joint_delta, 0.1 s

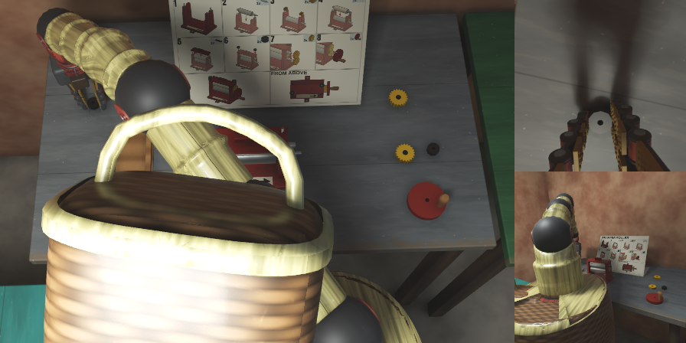R joints -26 67 -3 64 0 53 -157, 731 338 27, -1 -1 -100, 5 -100 1, 25. Torso joints 246. Base. Camera -95 162 1414, 37 -10 -92, -25 -97 0

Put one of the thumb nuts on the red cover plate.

R500485500510500506505491
